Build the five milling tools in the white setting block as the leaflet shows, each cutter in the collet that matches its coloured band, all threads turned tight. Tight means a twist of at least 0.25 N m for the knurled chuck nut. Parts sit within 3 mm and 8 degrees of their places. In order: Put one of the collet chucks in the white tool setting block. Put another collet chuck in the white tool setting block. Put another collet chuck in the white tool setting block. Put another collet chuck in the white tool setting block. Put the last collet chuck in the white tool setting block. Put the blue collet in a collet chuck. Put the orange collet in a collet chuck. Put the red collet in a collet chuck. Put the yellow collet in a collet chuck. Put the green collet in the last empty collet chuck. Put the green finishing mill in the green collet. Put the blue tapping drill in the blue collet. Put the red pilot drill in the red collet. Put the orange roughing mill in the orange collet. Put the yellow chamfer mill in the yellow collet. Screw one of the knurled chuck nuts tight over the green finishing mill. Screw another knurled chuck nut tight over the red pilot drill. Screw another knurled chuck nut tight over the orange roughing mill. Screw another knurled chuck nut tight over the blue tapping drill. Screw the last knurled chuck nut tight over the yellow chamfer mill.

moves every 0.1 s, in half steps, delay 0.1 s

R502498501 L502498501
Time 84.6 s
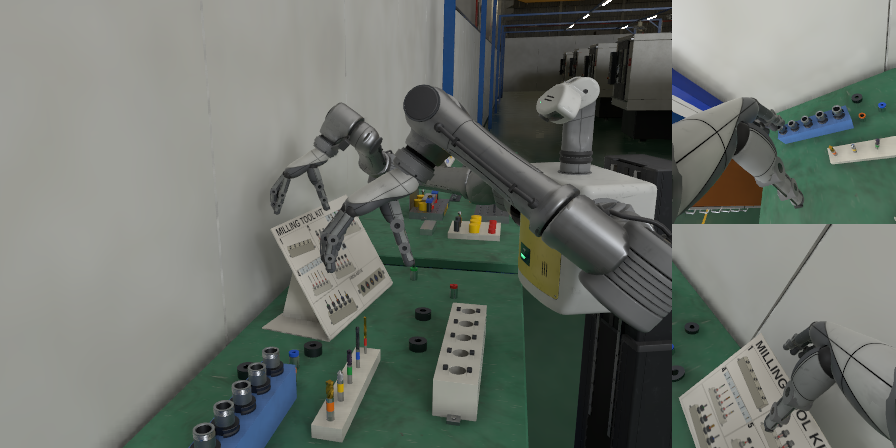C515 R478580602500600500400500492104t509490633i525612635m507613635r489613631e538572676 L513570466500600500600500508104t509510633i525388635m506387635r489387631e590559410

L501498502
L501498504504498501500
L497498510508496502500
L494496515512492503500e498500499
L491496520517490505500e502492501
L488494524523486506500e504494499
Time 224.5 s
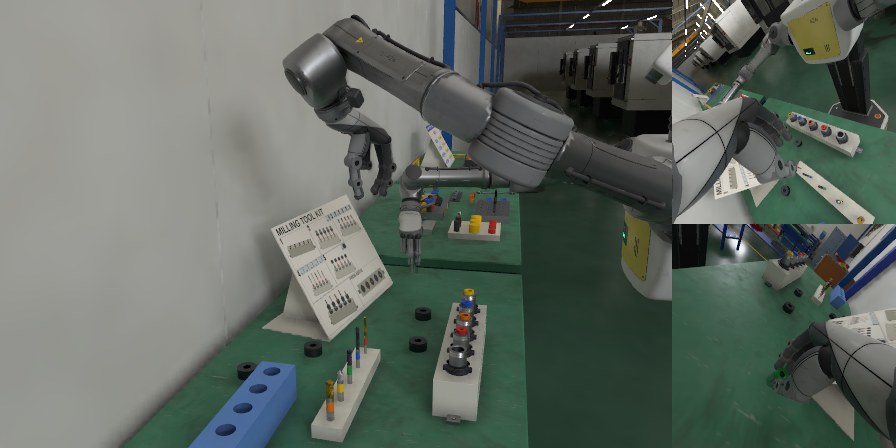C515 R556635668500600500481500402013t516535634i526564635m507565635r489544564e641575672 L514549497500600500428500430032t515473634i526425636m507425635r489457571e560520431

R504434414500504500500t500514496i498492498m500493497r500501497e520472511
R501448399500504500500t500515495r500501498e511482507
R501460393498504499500t500515495e503490503
R501470391498504499500t500515495r499502499e498496499
R501476391498506499500t500515495e488498497
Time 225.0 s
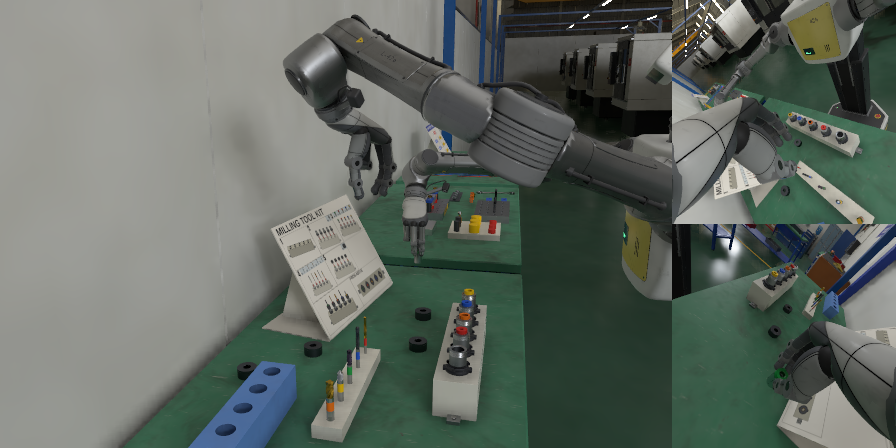C515 R557622643500600501477501403012t516536633i526564636m507565635r489546561e646569675 L514549497500600500428500430032t515473634i526425636m507425635r489457571e559520431

R500480388t500515495i499491497
R501482386498504501500t500514495
R501484386498504501500t500514495
R502484387499506502500t500514495i498492497
R502486387t500514496
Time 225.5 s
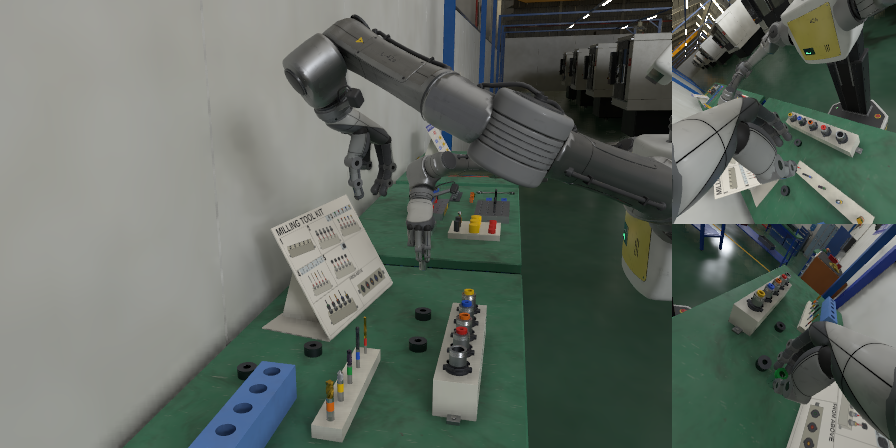C515 R556618614500600501473501404012t516536633i526563635m507565635r488547560e640570673 L514549497500600500428500430032t515473634i526425636m507425635r489457571e559520431

R502486387498504499500t500514496
R502486389498504499500t500515495
R502484389498504501500t500515495
R502484389499504502500t500515495e439510466
R502484389499506502500t500515495
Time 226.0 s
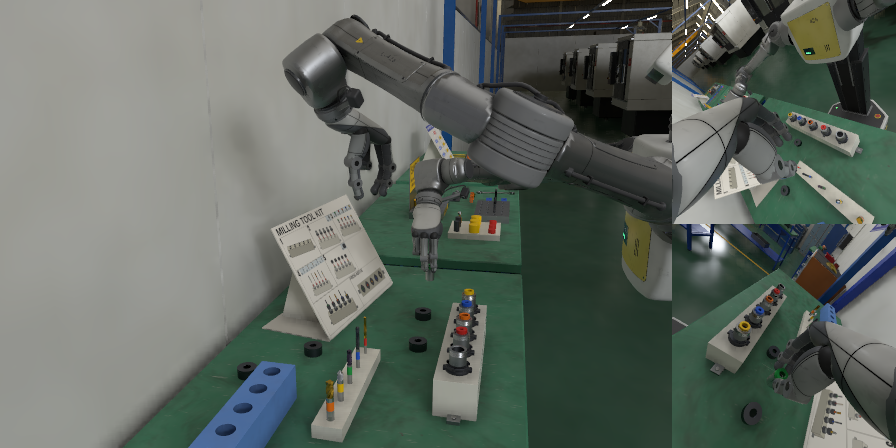C515 R556615584500600501469501405012t516535633i526563635m507564635r488547560e627573666 L514549497500600500428500430032t515473634i526425636m507425635r489457571e559520431

R504484389t500515495
R504486389498504499500t500515495
R502486389498504499500t500515495
R502486389498504501500t499515495
R504484389499504502500t499515495
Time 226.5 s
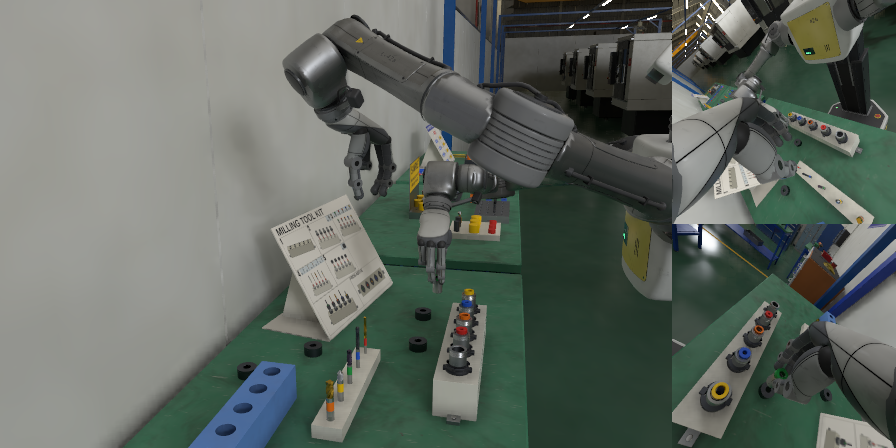C515 R556612555501600500465500406012t516535633i526563635m507564635r488547560e609577652 L514549497500600500428500430032t515473634i526425636m507425635r489457571e559520431

R503484391499506502500t499515495
R503486391t499515495
R503486391499504502500t499515495
R502488389499504502500t499515495
R502490389498506499500t499515495
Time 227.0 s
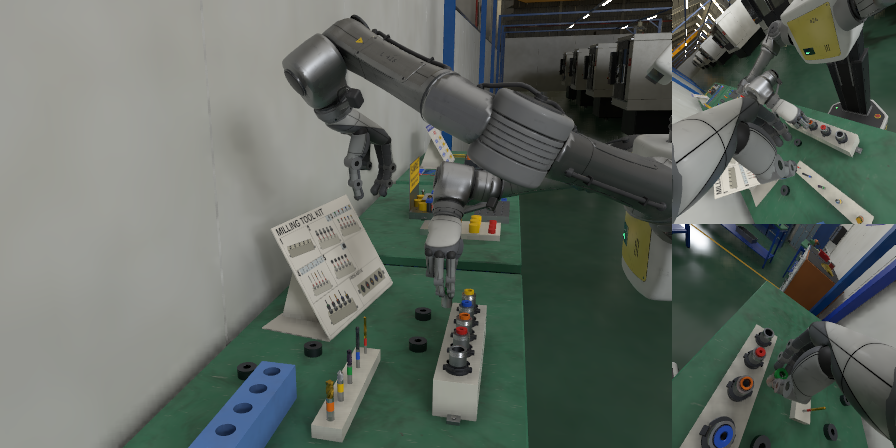C515 R556608525500600501461501408012t516535633i526563635m507564635r488547560e591579630 L514549497500600500428500430032t515473634i526425636m507425635r489457571e559520431

R503492391t499515495
R504498396499504502500t499515495
R503504408499504502500t499515495
R502512428498504501500t499515495
R502518459t499515495
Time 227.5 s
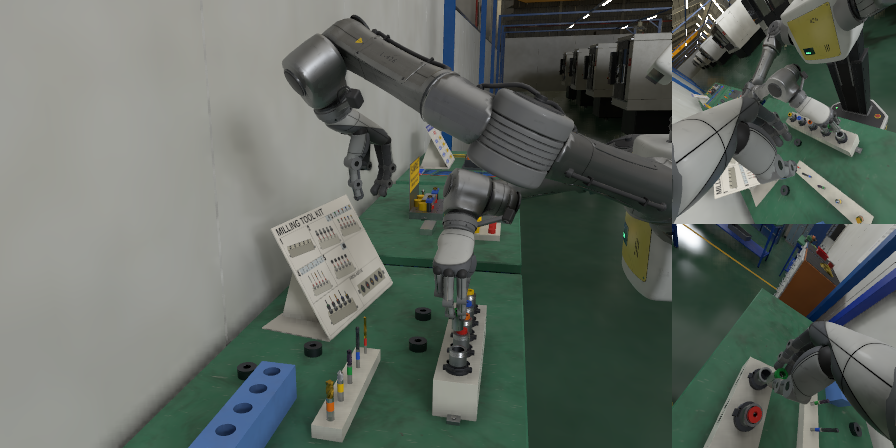C515 R556609499501600501458501409012t516535633i526563635m507564635r488547560e582579606 L514549497500600500428500430032t515473634i526425636m507425635r489457571e559520431

R502522486t499515495
R502514499t499515495
Rt499515495
Rt499515495
Rt499515495
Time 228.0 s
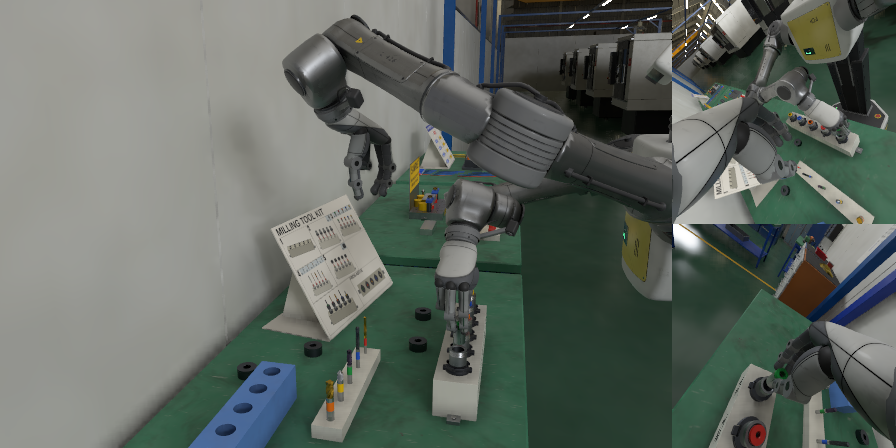C515 R556612497500600500458500409012t516535633i526563635m507564635r488547560e582582604 L514549497500600500428500430032t515473634i526425636m507425635r489457571e559520431

Rt499515495
Rt498515495
R503498503t498515495
Rt498515495
R503498503t498515495
R505500505t498515495
Rt498515495
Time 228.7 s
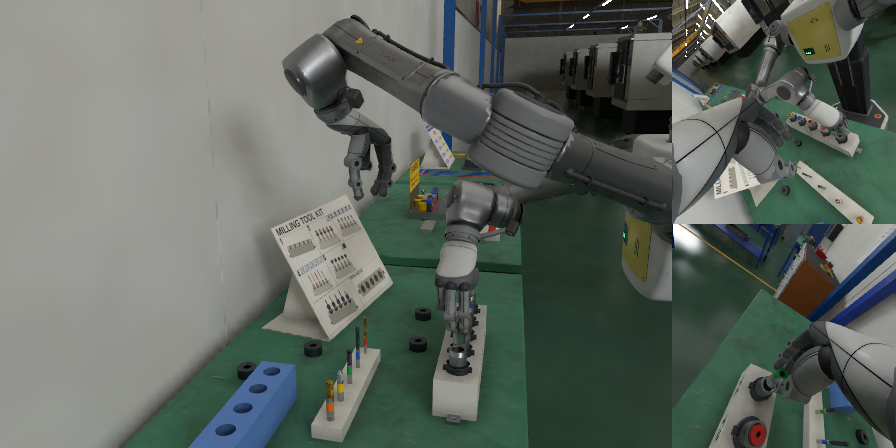C515 R556613497500600500458500409012t516535633i526563635m507564635r488547560e583582605 L514549497500600500428500430032t515473634i526425636m507425635r489457571e559520431

R503498505t498515495
Rt498515495
Rt498515495
R504498501499500502500t498515495
R503502503495500505500t498515496
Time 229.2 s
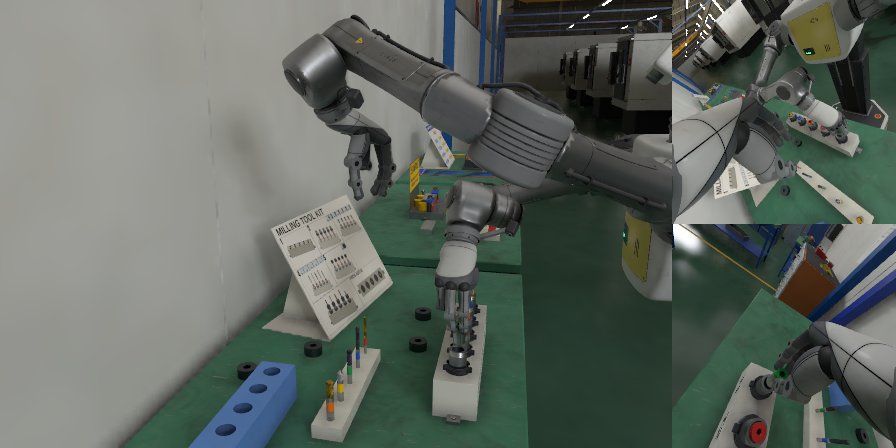C515 R556613498500600500458500409012t516535633i526563635m507564635r488547560e583582605 L514549497500600500428500430032t515473634i526425636m507425635r489457571e559520431

R503508505492500508500t498515496
R503510505492500508500t498515495
R503510505495500505500t498515495
R503508503t498515495
R504510501t498515495
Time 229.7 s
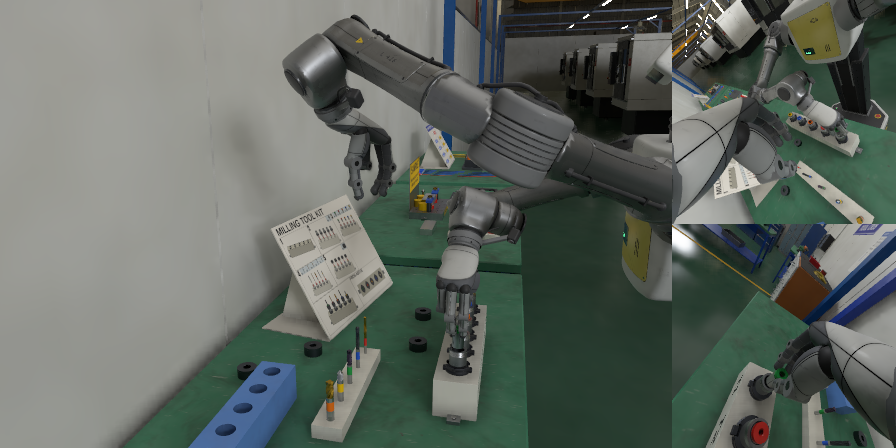C515 R556616498495600494458493410012t516535634i526563635m507564635r488547560e585588608 L514549497500600500428500430032t515473634i526425636m507425635r489457571e559520431

R504510501t498515495
R502508501t498515495
R501508502t497515495
R503508503t497515495
R503508503t497515495
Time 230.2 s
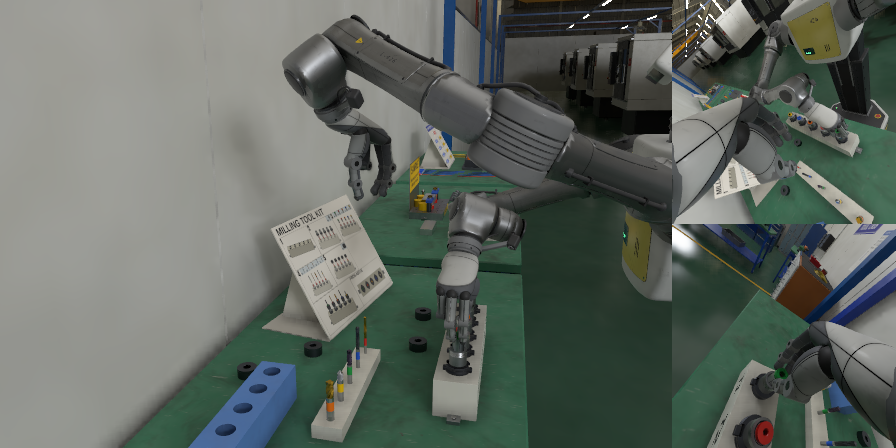C515 R556618498495600494458493410012t516536634i526563635m507565635r488547560e586590608 L514549497500600500428500430032t515473634i526425636m507425635r489457571e559520431

R504510501t497514495
R502510501t497514495
R501510502t497514495
R503510503t497515495
R503508503t497514495
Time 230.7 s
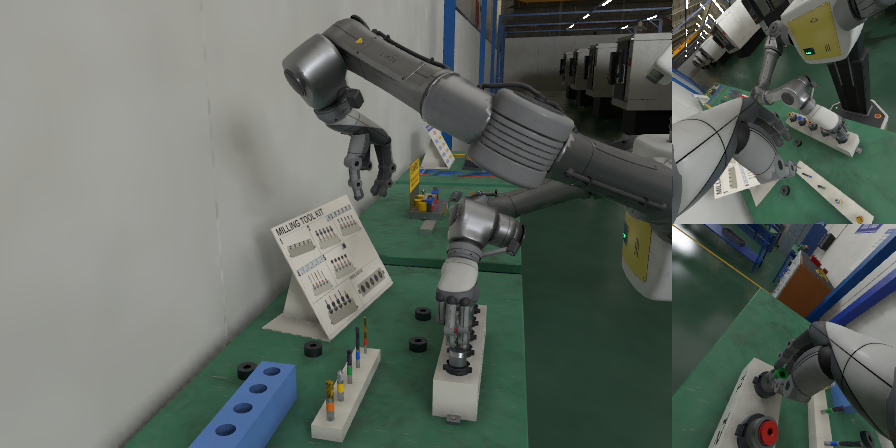C515 R556622498495600494458493410012t516536633i526564635m507565635r488547560e587592608 L514549497500600500428500430032t515473634i526425636m507425635r489457571e559520431

R503504503t497514495
Rt497514495
Rt497514495
Rt497514495
R501498502t497514495
Rt497514495
Rt497514496
Rt496514496
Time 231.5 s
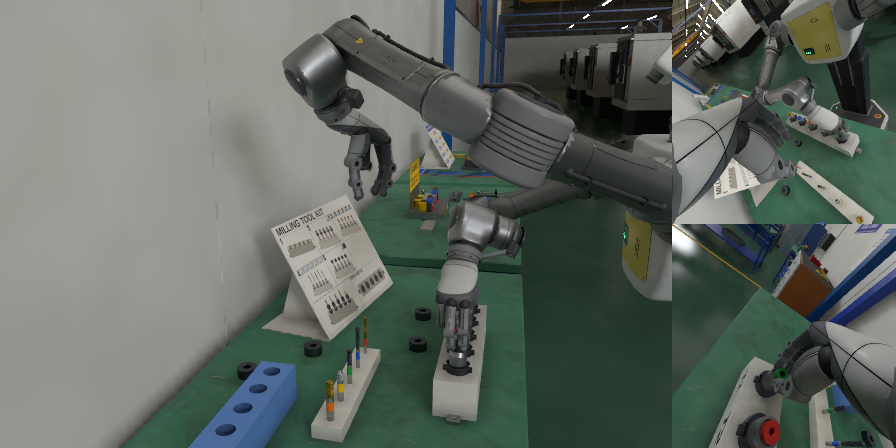C515 R556622498495600494458493410012t516536633i526564635m507565635r488547560e587592608 L514549497500600500428500430032t515473634i526425636m507425635r489457571e559520431

Rt496514495
Rt496514495
Rt496514495
Rt496514495
Rt496514495
Rt498508498i499495499m500496499
Rt500501500i500499500m500499500
Rt500499500i500501500m500501500
